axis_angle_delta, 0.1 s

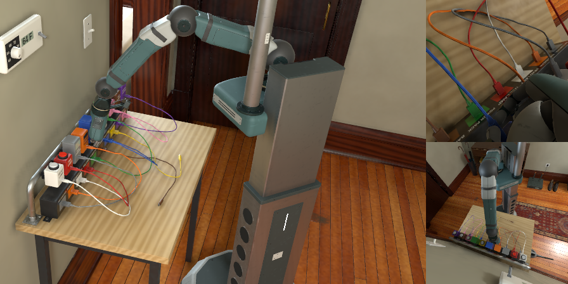R 366 538 128, 60 -12 -79, -64 52 -56, 0, tips 19 37 107, 19 56 108, 7 45 63. Base. Camera -1180 1057 1216, 69 -46 -55, -49 -86 11

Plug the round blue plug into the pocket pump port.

position: -0.1 -0.1 0.3; rotation: 0.86 -0.42 -0.29 0.5; thumb: 0.2 2.3 -1.6; index: 0.6 -2.3 -1.9; middle: 0.0 0.0 0.1
base: 0.0 0.0 0.0
